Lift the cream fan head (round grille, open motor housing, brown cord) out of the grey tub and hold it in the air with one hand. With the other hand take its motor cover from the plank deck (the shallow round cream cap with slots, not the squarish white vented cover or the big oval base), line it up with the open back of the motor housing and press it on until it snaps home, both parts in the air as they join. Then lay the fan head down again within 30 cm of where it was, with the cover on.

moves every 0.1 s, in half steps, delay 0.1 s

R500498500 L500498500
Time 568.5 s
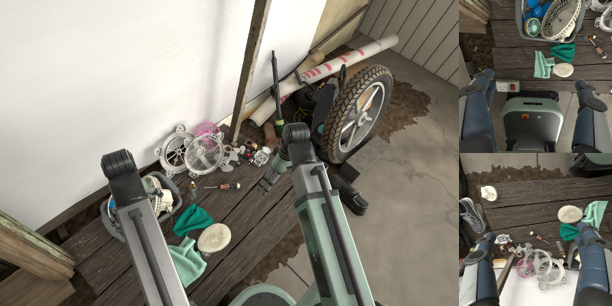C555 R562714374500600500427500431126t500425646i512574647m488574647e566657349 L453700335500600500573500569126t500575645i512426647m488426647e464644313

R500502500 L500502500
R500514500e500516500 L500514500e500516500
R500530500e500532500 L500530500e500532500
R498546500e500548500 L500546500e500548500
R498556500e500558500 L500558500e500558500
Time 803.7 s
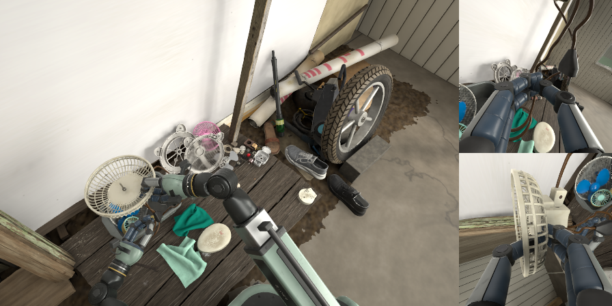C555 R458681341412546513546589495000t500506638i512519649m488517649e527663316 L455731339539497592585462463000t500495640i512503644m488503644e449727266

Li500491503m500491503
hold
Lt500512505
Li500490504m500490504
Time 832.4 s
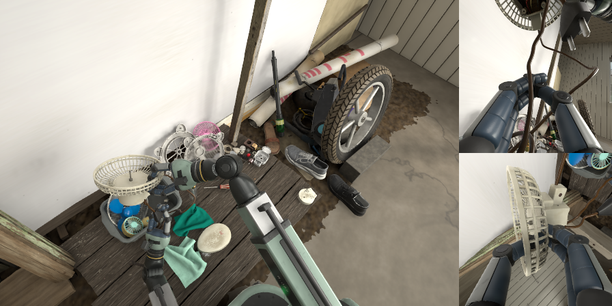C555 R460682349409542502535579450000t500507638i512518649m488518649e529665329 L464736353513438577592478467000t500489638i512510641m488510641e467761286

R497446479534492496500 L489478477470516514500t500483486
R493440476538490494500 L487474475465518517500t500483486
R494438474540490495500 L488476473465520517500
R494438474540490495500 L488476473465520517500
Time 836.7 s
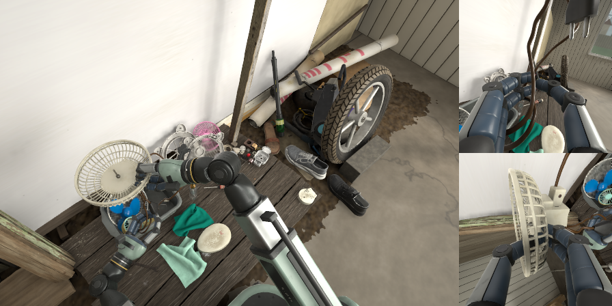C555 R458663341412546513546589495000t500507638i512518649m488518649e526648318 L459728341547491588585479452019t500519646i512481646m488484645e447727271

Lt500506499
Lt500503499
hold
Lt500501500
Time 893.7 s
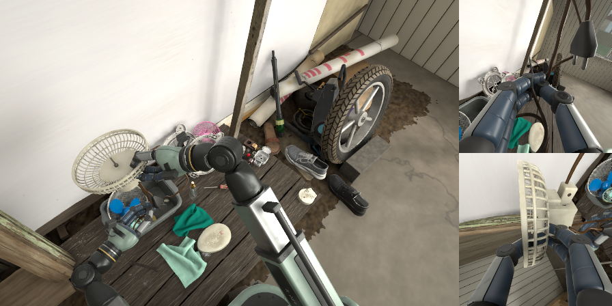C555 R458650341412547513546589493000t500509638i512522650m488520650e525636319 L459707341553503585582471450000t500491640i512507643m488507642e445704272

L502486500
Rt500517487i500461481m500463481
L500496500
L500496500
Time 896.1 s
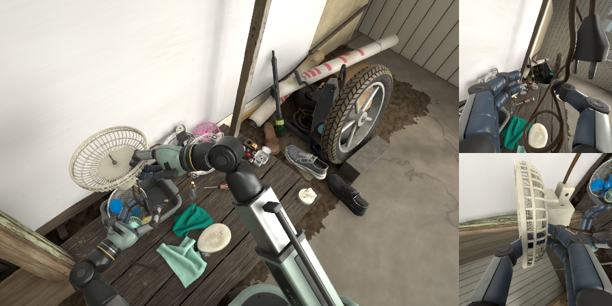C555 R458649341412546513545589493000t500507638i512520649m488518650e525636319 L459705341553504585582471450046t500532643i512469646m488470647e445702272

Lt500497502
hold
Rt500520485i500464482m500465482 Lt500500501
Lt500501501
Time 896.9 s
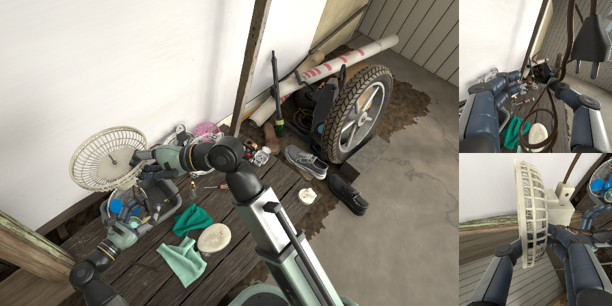C555 R458649341412546513545589493000t500507638i512520649m488518650e525636319 L459705341553504585582471450043t500530646i512469646m488470647e445702272

Lt500501500
hold
Lt500501500
hold
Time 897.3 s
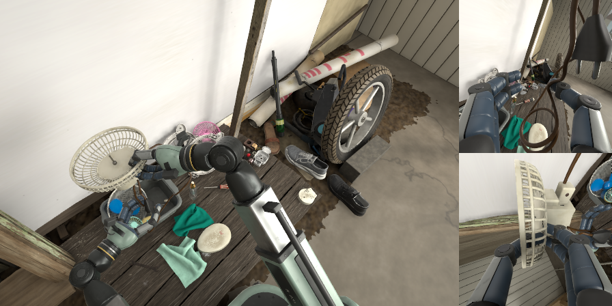C555 R458649341412546513545589493000t500506638i512520649m488518650e525636319 L459705341553504585582471450044t500531646i512469646m488470647e445702272

hold
Lt500501499
hold
hold
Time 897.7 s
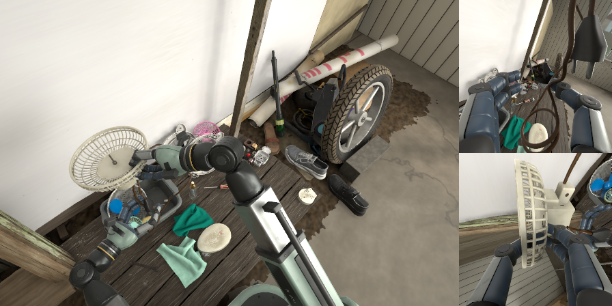C555 R458649341412546513545589493000t500507638i512520649m488518650e525636319 L459705341553504585582471450045t500532645i512469646m488470647e445702272

hold
hold
hold
Rt500521484i500464483m500466482
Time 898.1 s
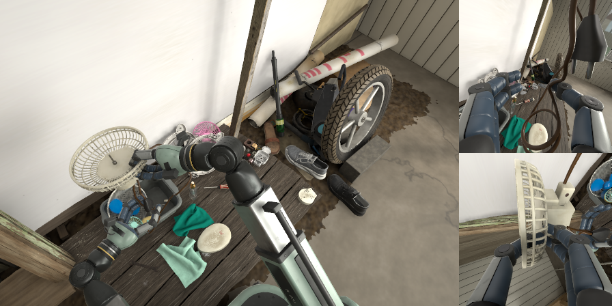C555 R458649341412546513545589493000t500506638i512520649m488517650e525636319 L459705341553504585582471450046t500532645i512469646m488470647e445702272

hold
Lt500500501
Lt500499501
hold
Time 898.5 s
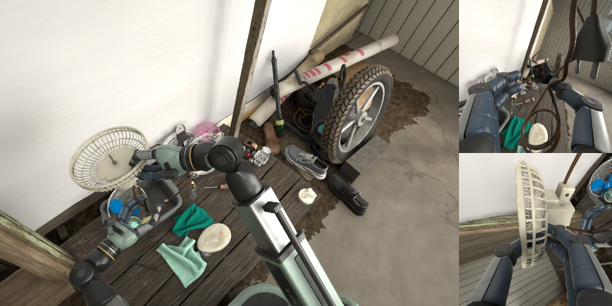C555 R458649341412546513545589493000t500507638i512520650m488518650e525636319 L459705341553504585582471450046t500532645i512469646m488470647e445702272

hold
hold
hold
hold
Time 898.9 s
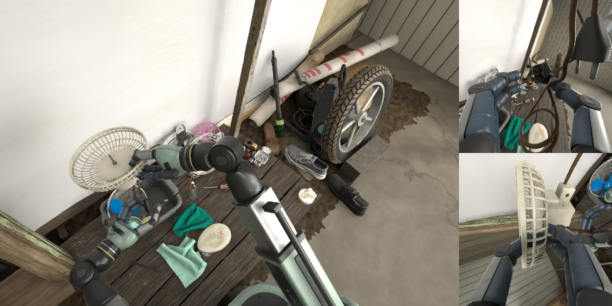C555 R458649341412546513545589493000t500506638i512520650m488518650e525636319 L459705341553504585582471450044t500531646i512469646m488470647e445702272

hold
hold
Lt500500499
hold
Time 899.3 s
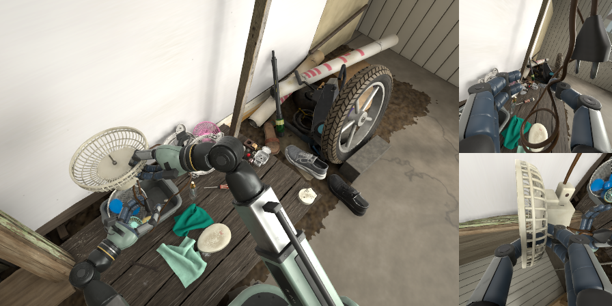C555 R458649341412546513545589493000t500507638i512520650m488518650e525636319 L459705341553504585582471450044t500531646i512469646m488470647e445702272

Lt500501499
Lt500501500
hold
hold
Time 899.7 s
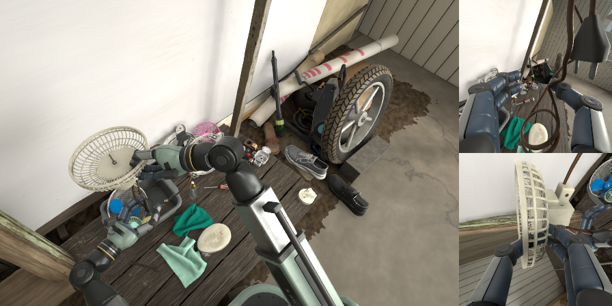C555 R458649341412546513545589493000t500507638i512520650m488518650e525636319 L459705341553504585582471450045t500532645i512469646m488470647e445702272

hold
hold
Rt500521482
hold
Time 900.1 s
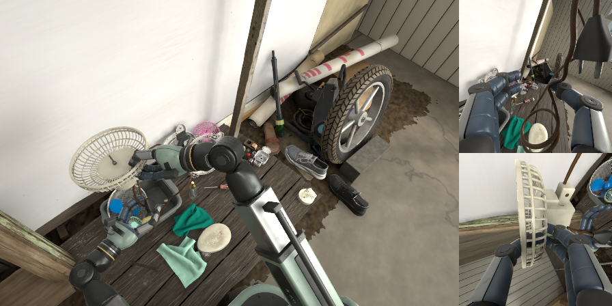C555 R458649341412546513545589493000t500506638i512520650m488518650e525636319 L459705341553504585582471450045t500532645i512469646m488470647e445702272

hold
hold
hold
Lt500500501
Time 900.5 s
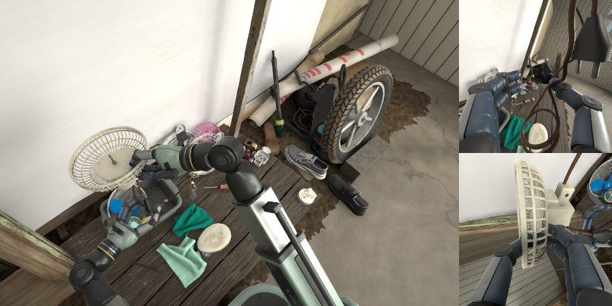C555 R458649341412546513545589493000t500507638i512520650m488518650e525636319 L459705341553504585582471450045t500532645i512469646m488470647e445702272

hold
hold
Lt500499500
hold
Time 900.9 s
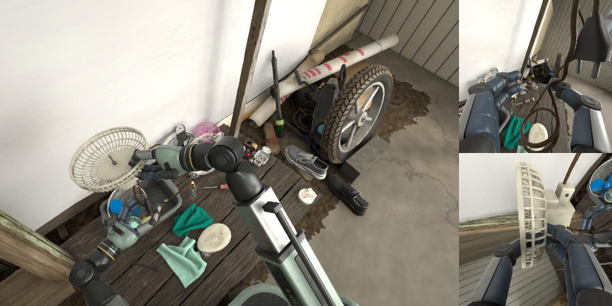C555 R458649341412546513545589493000t500506638i512520650m488517649e525636319 L459705341553504585582471450045t500532646i512469646m488470647e445702272

hold
hold
hold
hold
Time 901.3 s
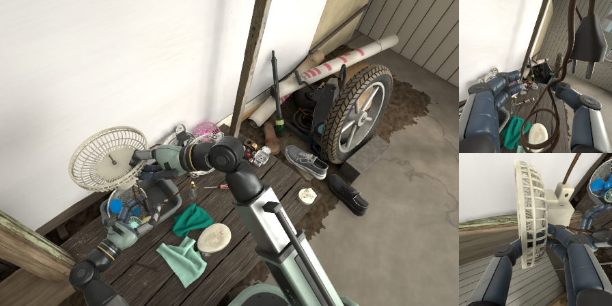C555 R458649341412546513545589493000t500507638i512520650m488517649e525636319 L459705341553504585582471450045t500531646i512469646m488470647e445702272

Lt500500499
hold
hold
hold
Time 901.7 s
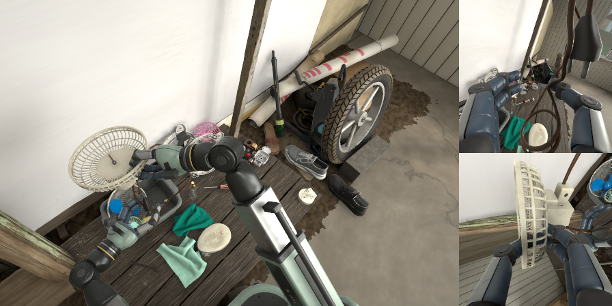C555 R458649341412546513545589493000t500506638i512520650m488517649e525636319 L459705341553504585582471450044t500531645i512469646m488470647e445702272

Lt500501500
hold
hold
hold
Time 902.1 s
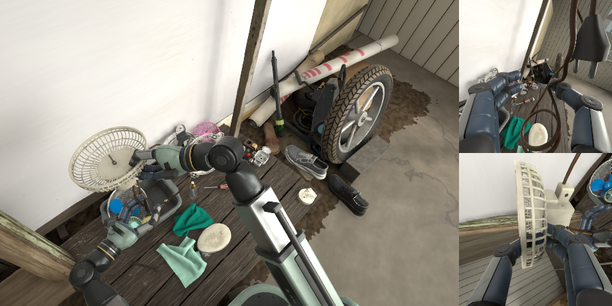C555 R458649341412546513545589493000t500506638i512520650m488517649e525636319 L459705341553504585582471450045t500532645i512469646m488470647e445702272

hold
Lt500500501
hold
L496498501t500503501i500498500m500497500
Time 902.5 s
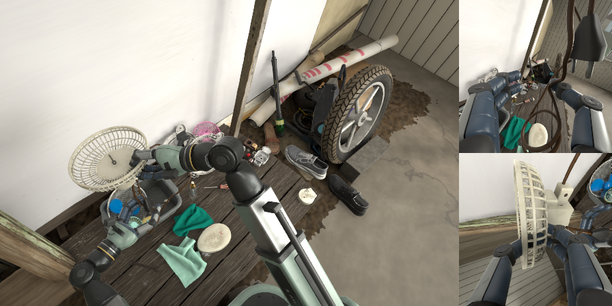C555 R458649341412546513545589493000t500506638i512520650m488517649e525636319 L459705341553504585582471450045t500532645i512469646m488470647e445702272

Rt500522482i500465483m500467483 L489502504t500504500
L479502501
L468502495
L462498485
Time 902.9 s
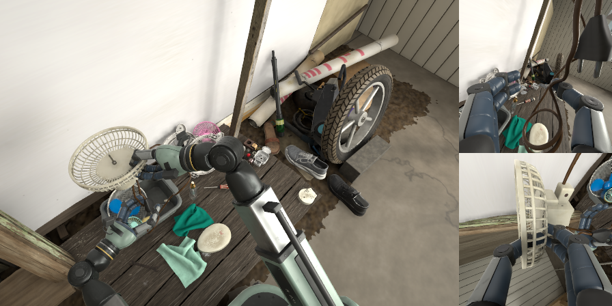C555 R458649341412546513545589493000t500507638i512520650m488517649e525636319 L457705341553504585582471450051t500535646i512468646m488468647e442703272

L460496476
L462492469
L463492467
L464492467t500499500
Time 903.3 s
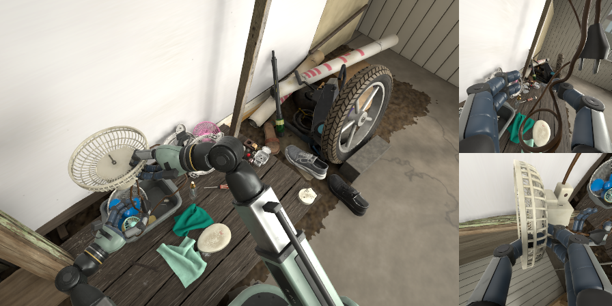C555 R458649341412546513545589493000t500506638i512520650m488517649e525636319 L450705337553504585582471450051t500536646i512467646m488467647e436702268

L471492475
L480494481
Lt500499499
hold
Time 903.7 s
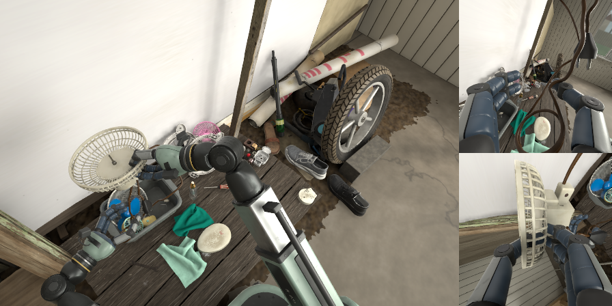C555 R458649341412546513545589493000t500507638i512520650m488517649e525636319 L445704332553504585582471450050t500535646i512467646m488467647e432702266

hold
hold
hold
hold
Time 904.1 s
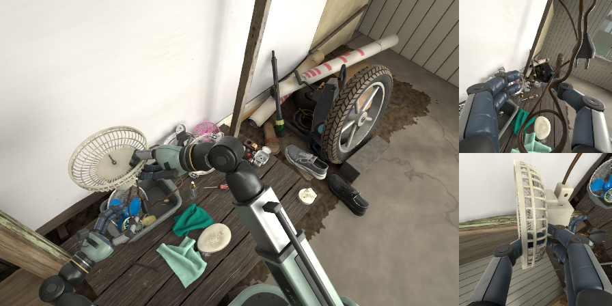C555 R458649341412546513545589493000t500506638i512520650m488517649e525636319 L445704332553504585582471450049t500534645i512467646m488467647e432702266

Lt500500501
hold
hold
hold
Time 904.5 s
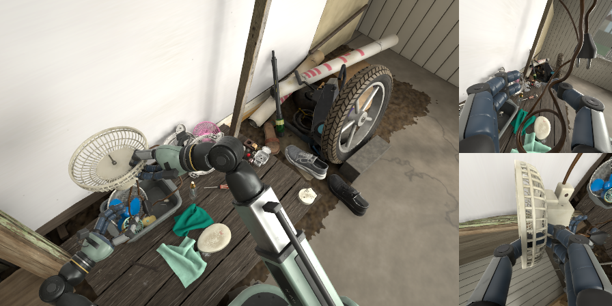C555 R458649341412546513545589493000t500507638i512520650m488517649e525636319 L445704332553504585582471450049t500534646i512467646m488467647e432702266

hold
hold
Lt500501500
hold
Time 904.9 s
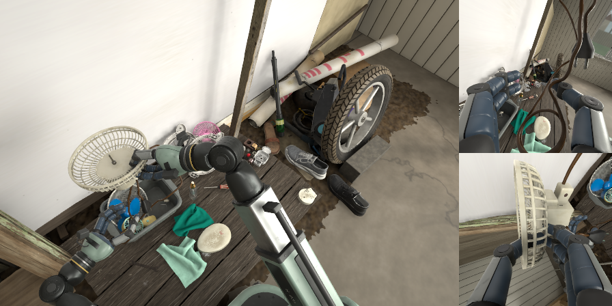C555 R458649341412546513545589493000t500506638i512520650m488517649e525636319 L445704332553504585582471450049t500534646i512467646m488467647e432702266

hold
hold
hold
hold
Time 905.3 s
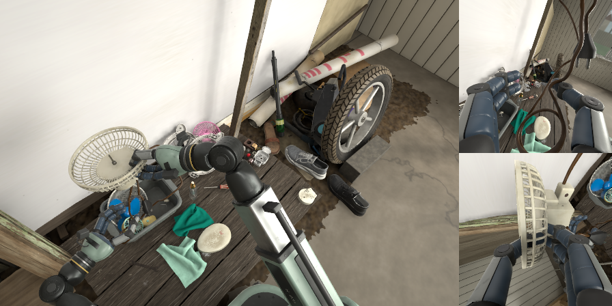C555 R458649341412546513545589493000t500507638i512520650m488517649e525636319 L445704332553504585582471450050t500534646i512467646m488467647e432702266

hold
hold
hold
hold
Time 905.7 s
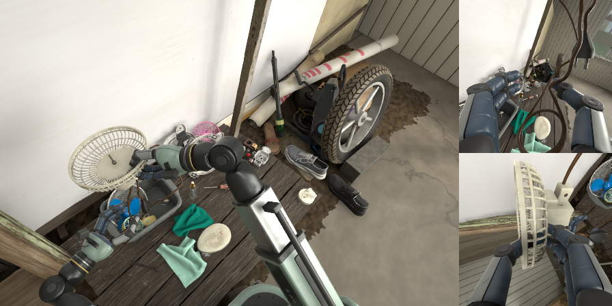C555 R458649341412546513545589493000t500506638i512520650m488517649e525636319 L445704332553504585582471450050t500534646i512467646m488467647e432702266

Lt500500499
Rt500523481m500468484
hold
hold
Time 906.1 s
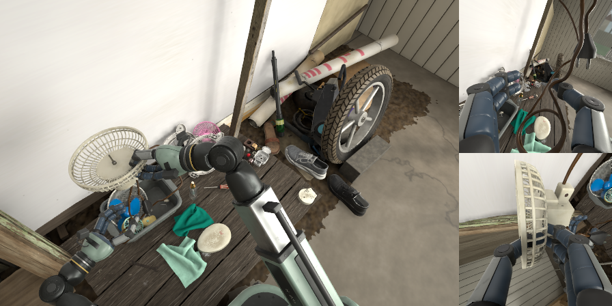C555 R458649341412546513545589493000t500507638i512520650m488517649e525636319 L445704332553504585582471450050t500534645i512467646m488467647e432702266

hold
Lt500500501
hold
hold
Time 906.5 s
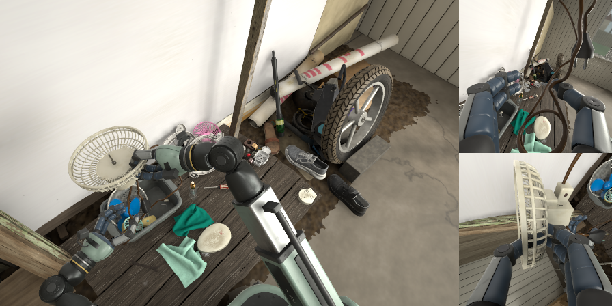C555 R458649341412546513545589493000t500506638i512520650m488517649e525636319 L445704332553504585582471450050t500534645i512467646m488467647e432702266

hold
hold
hold
hold
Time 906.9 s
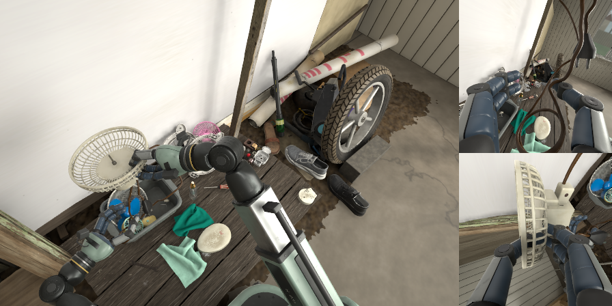C555 R458649341412546513545589493000t500507638i512520650m488518649e525636319 L445704332553504585582471450050t500534646i512467646m488467647e432702266

hold
hold
hold
hold
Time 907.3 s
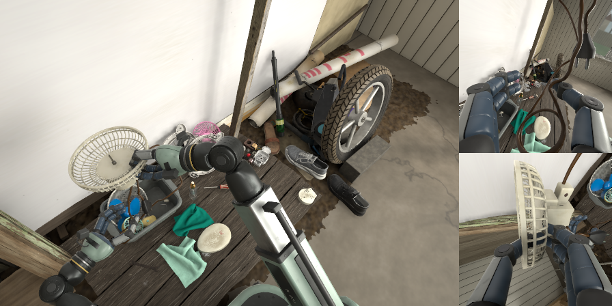C555 R458649341412546513545589493000t500506638i512520650m488518649e525636319 L445704332553504585582471450050t500534646i512467646m488467647e432702266

hold
hold
hold
Lt500500499
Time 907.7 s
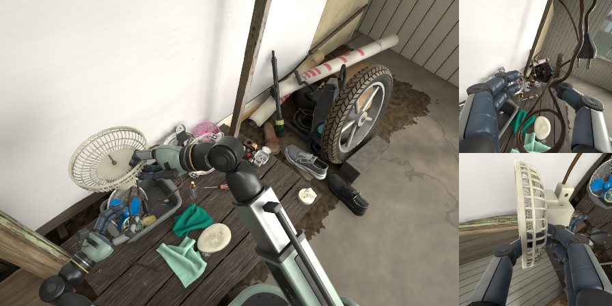C555 R458649341412546513545589493000t500507638i512520650m488518649e525636319 L445704332553504585582471450050t500534646i512467646m488467647e432702266

hold
hold
hold
hold
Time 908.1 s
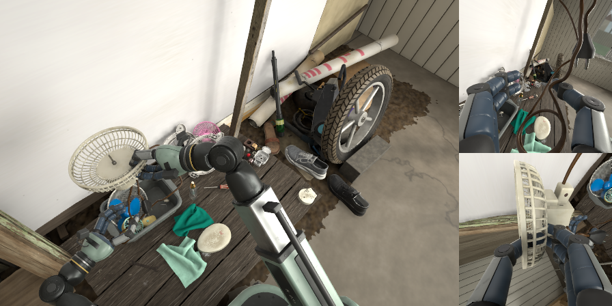C555 R458649341412546513545589493000t500506638i512520650m488518649e525636319 L445704332553504585582471450049t500534645i512467646m488467647e432702266

Lt500500501
Rt500523480
hold
hold
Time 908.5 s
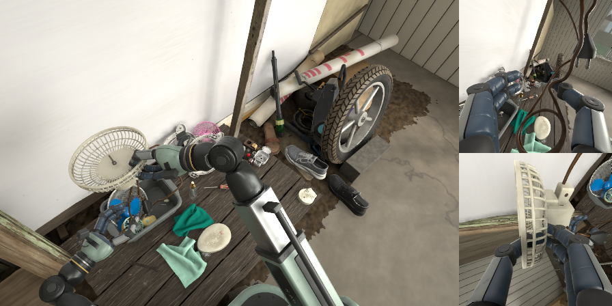C555 R458649341412546513545589493000t500507638i512520650m488518649e525636319 L445704332553504585582471450049t500534646i512467646m488467647e432702266

hold
hold
hold
hold
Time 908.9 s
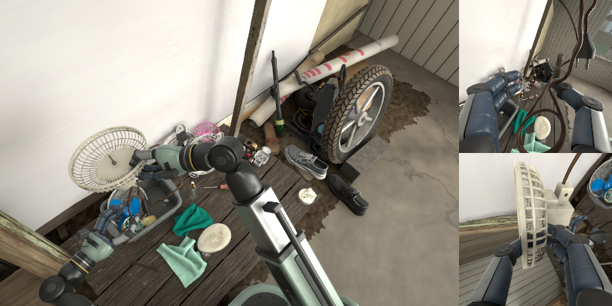C555 R458649341412546513545589493000t500506638i512520650m488518649e525636319 L445704332553504585582471450049t500534646i512467646m488467647e432702266

hold
Lt500501500
hold
hold
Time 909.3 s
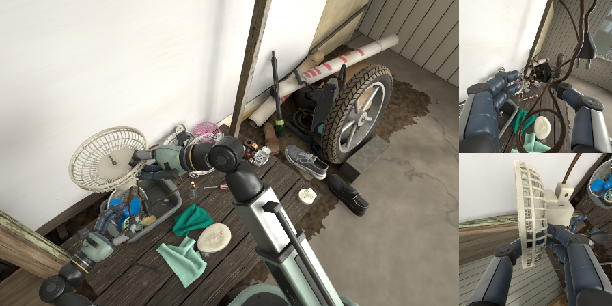C555 R458649341412546513545589493000t500507638i512520650m488518649e525636319 L445704332553504585582471450050t500534646i512467646m488467647e432702266

hold
hold
hold
hold
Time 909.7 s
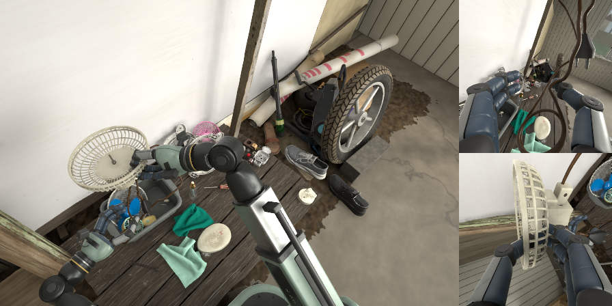C555 R458649341412546513545589493000t500507638i512520650m488518649e525636319 L445704332553504585582471450050t500535646i512467646m488467647e432702266

hold
Lt500500499
hold
Rt500524479
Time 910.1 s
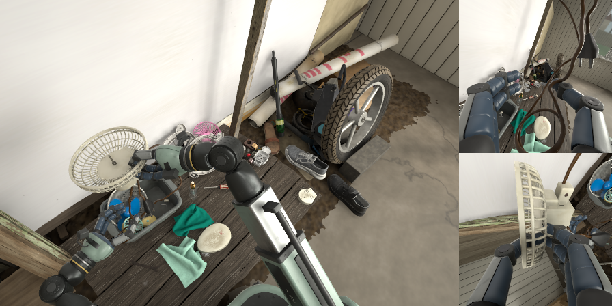C555 R458649341412546513545589493000t500506638i512520650m488518649e525636319 L445704332553504585582471450050t500534645i512467646m488467647e432702266

hold
hold
Lt500500501
hold
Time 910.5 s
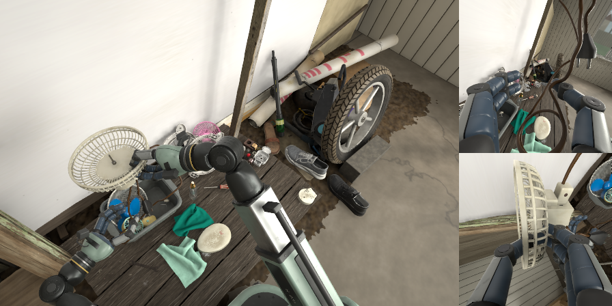C555 R458649341412546513545589493000t500507638i512520650m488518649e525636319 L445704332553504585582471450050t500534645i512467646m488467647e432702266

hold
hold
hold
hold
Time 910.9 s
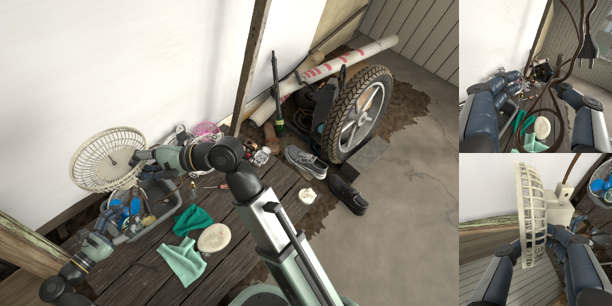C555 R458649341412546513545589493000t500506638i512520650m488518649e525636319 L445704332553504585582471450050t500534646i512467646m488467647e432702266

hold
hold
hold
hold
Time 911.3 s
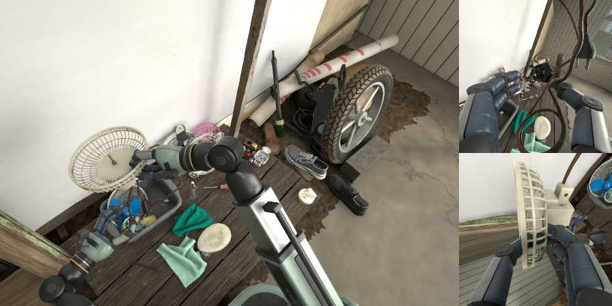C555 R458649341412546513545589493000t500507638i512520650m488518649e525636319 L445704332553504585582471450050t500534646i512467646m488467647e432702266

hold
hold
hold
hold
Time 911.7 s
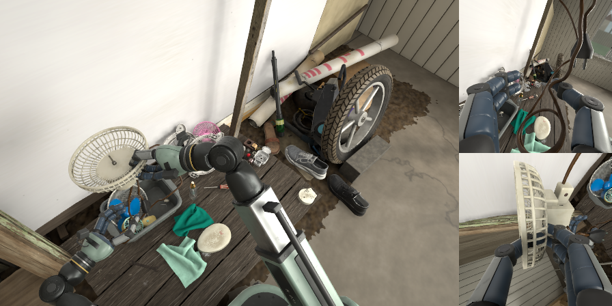C555 R458649341412546513545589493000t500506638i512520650m488518649e525636319 L445704332553504585582471450050t500534646i512467646m488467647e432702266

hold
hold
hold
hold
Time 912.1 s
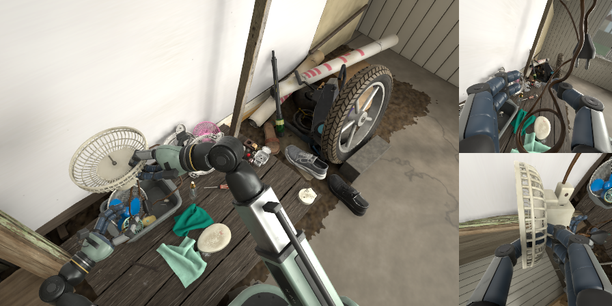C555 R458649341412546513545589493000t500507638i512520650m488518649e525636319 L445704332553504585582471450050t500534646i512467646m488467647e432702266

hold
Lt500499499
Rt500523478
hold
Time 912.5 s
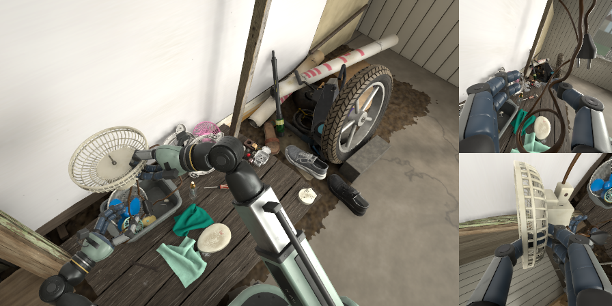C555 R458649341412546513545589493000t500507638i512520650m488518650e525636319 L445704332553504585582471450049t500534645i512467646m488467647e432702266

hold
Lt500501500
hold
Lt500501501
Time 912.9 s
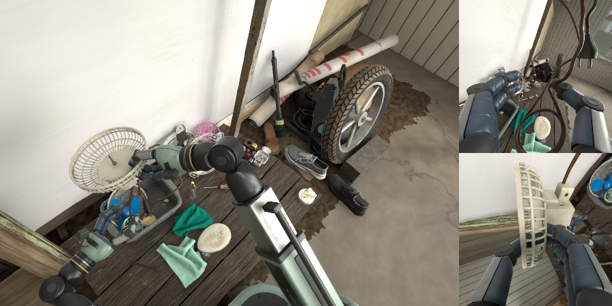C555 R458649341412546513545589493000t500506638i512520650m488518649e525636319 L445704332553504585582471450049t500533645i512467646m488467647e432702266

hold
hold
hold
hold
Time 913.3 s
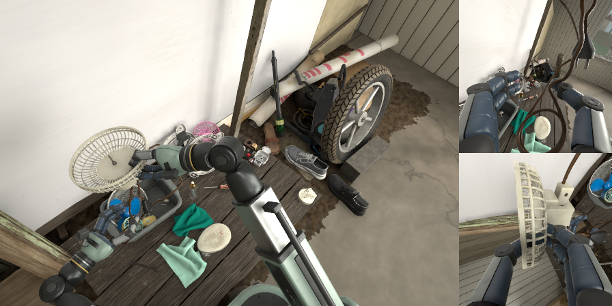C555 R458649341412546513545589493000t500507638i512520650m488518649e525636319 L445704332553504585582471450050t500534646i512467646m488467647e432702266

hold
hold
hold
hold
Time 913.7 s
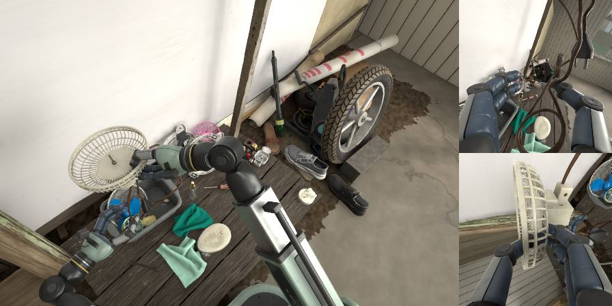C555 R458649341412546513545589493000t500507638i512520650m488518649e525636319 L445704332553504585582471450050t500534646i512467646m488467647e432702266

Rm500468485
hold
hold
hold
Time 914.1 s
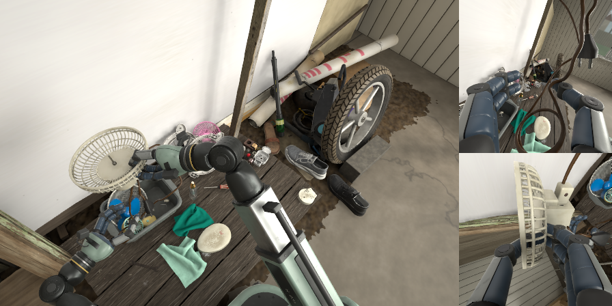C555 R458649341412546513545589493000t500506638i512520650m488518649e525636319 L445704332553504585582471450050t500534646i512467646m488467647e432702266

hold
hold
hold
hold
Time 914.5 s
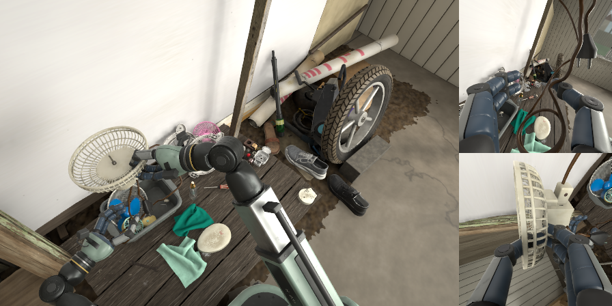C555 R458649341412546513545589493000t500507638i512520650m488518650e525636319 L445704332553504585582471450050t500534646i512467646m488467647e432702266

hold
hold
hold
hold
